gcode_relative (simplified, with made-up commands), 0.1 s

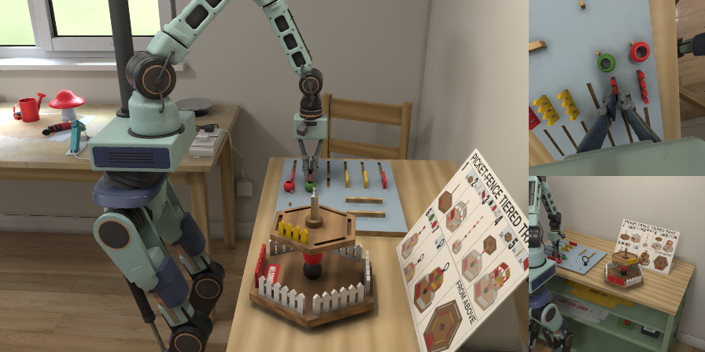R 441 141 42, 1 1 -100, -100 2 -1, 6. Base. Camera 446 -1336 701, -9 91 -41, 100 9 -2

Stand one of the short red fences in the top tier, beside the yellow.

G91 G1 X0.1 Y-0.2 Z5.2 A0.0 B0.0 C0.0 S0.3
